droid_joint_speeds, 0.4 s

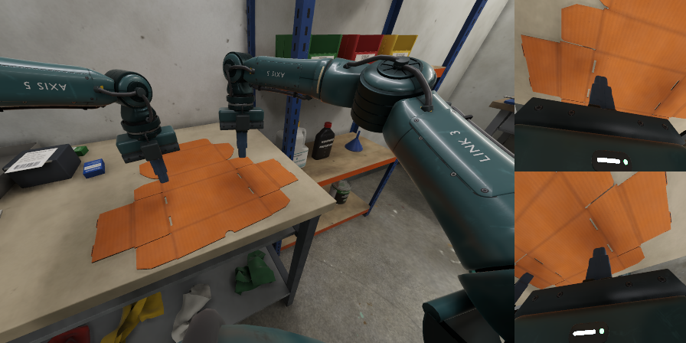R joints 110 12 -107 55 -61 95 -136, 557 -83 950, -12 5 -99, -6 -100 -4, 0. L joints 123 21 -125 81 -56 76 -117, 521 127 928, 1 0 -100, 29 -96 0, 0. Torso joints 271. Base. Camera 114 -21 1214, 78 -19 -60, -24 -97 0

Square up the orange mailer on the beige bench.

[-0.07, -0.16, 0.01, 0.04, -0.27, -0.21, -0.56, 1.00, 0.00, 0.00, 0.00, 0.00, 0.00, 0.00, 0.00, 1.00, 0.000, 0.000, 0.000, 0.000]
